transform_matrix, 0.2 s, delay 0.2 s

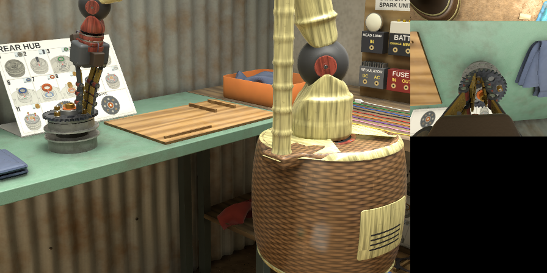R 461 472 966, 21 9 -97, -15 99 5, 14. Base. Camera -975 1071 1306, 79 -55 -27, -57 -82 -1
matrix: -0.966 -0.146 0.214 0.461 -0.130 0.988 0.085 0.472 -0.224 0.054 -0.973 0.966; gripper: 0.014
base: 0.000 0.000 0.000

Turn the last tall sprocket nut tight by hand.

matrix: -0.863 0.456 0.216 0.461 0.482 0.872 0.083 0.472 -0.151 0.176 -0.973 0.966; gripper: 0.011
